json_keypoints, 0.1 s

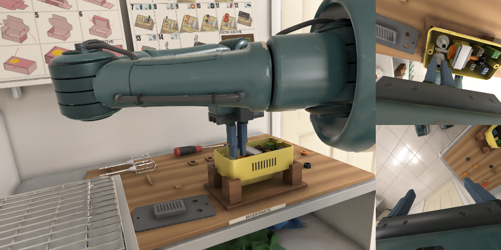R 416 -27 1236, 0 0 -100, 0 100 0, 110. L 279 347 1007, 0 0 -100, 50 -87 0, 11. Base. Camera -270 352 1213, 95 18 -25, 16 -98 -9
{"right": {"points": [415.5, -26.8, 1356.2, 415.6, -91.7, 1236.1, 415.5, 38.3, 1236.2]}, "left": {"points": [278.7, 347.2, 1126.6, 286.3, 333.4, 1006.6, 271.1, 360.1, 1006.5]}, "base": [0.0, 0.0, 0.000]}

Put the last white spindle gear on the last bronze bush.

{"left": {"points": [278.8, 347.2, 1121.6, 283.7, 337.9, 1001.6, 273.7, 355.5, 1001.5]}, "base": [0.1, 0.0, 0.000]}
